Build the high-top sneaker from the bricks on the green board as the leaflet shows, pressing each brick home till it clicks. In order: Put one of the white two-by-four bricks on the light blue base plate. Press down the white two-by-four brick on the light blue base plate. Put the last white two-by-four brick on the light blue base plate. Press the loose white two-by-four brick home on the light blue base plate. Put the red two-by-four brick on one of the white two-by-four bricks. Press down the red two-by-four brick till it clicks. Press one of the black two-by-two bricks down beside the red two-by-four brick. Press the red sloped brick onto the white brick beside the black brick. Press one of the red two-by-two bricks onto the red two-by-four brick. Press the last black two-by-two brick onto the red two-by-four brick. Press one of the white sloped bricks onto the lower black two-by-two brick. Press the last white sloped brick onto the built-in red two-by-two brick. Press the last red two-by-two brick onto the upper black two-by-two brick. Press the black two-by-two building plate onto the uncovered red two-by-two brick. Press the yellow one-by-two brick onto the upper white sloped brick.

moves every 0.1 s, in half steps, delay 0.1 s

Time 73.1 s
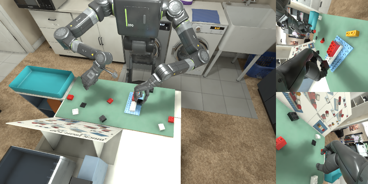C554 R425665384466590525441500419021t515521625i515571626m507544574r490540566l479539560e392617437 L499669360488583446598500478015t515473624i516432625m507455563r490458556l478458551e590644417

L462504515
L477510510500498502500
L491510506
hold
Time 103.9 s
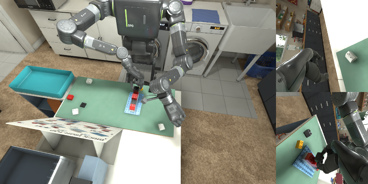C554 R497666379488581443598500479016t515525624i515566625m506545563r490543556l478542551e407599423 L550665327547587511477500597031t515485624i515422625m506457574r490459566l479461560e567642407

hold
R496506501500498500500
R492516499502496502500
R494522499
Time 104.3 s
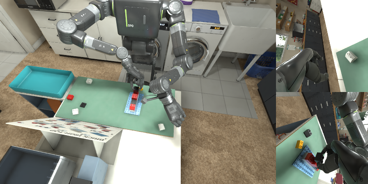C554 R497668379488581443598500480015t514525624i516566625m506545563r490543556l478542551e406599424 L550665327547587511477500597031t515485624i515422625m506457574r490459566l479461560e567642407

R498522500
R498518500
R498510500
R498504500t502515496
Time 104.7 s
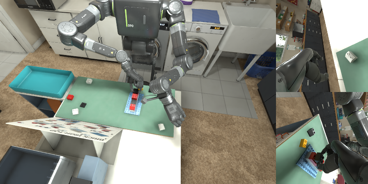C554 R496672379488582444598501480015t514525624i516566625m506545563r490543556l478542551e407602424 L550665327547587511477500597031t515485624i515422625m506457574r490459566l479461560e567642407

R500504502
R500502502
R500500502
hold
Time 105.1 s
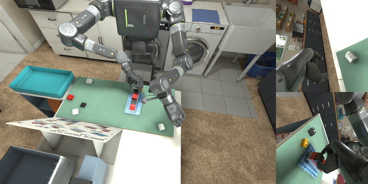C554 R496673378488582444598501481015t514525624i516566625m506545563r490543556l478542551e407603424 L550665327547587511477500597031t515485624i515422625m506457574r490459566l479461560e567642407

hold
hold
Rt503515496i501486496
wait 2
R500500500500508500500
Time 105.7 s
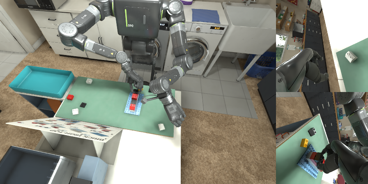C554 R496673379488582444598501481015t515525624i515566625m506545563r490543556l478542551e407603424 L550665327547587511477500597031t515485624i515422625m506457574r490459566l479461560e567642407

R502500500500516500500
R502500502
R500498502498504500500
hold
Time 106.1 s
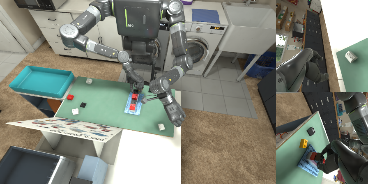C554 R496673378484582445596501474016t514525624i515566625m506545563r490543556l478542551e408605423 L550665327547587511477500597031t515485624i515422625m506457574r490459566l479461560e567642407

hold
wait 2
R498498502500502500500
hold
hold
